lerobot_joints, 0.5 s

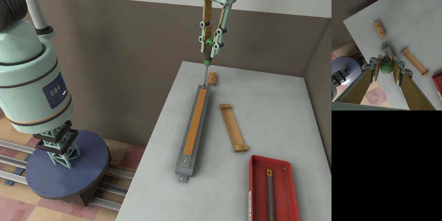R joints -7 32 102 0 46 132, 770 97 221, -1 0 -100, 83 -56 -1, 32. Torso joints 147. Camera 815 -641 600, -20 70 -68, 96 27 -1
{"j1.pos": -7.4, "j2.pos": 31.7, "j3.pos": 102.4, "j4.pos": 0.3, "j5.pos": 46.3, "j6.pos": 131.5, "grip.pos": 18, "t1.pos": 147.0}

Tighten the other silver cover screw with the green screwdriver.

{"j1.pos": -7.3, "j2.pos": 31.6, "j3.pos": 102.9, "j4.pos": 0.1, "j5.pos": 45.7, "j6.pos": 168.7, "grip.pos": 0, "t1.pos": 146.9}
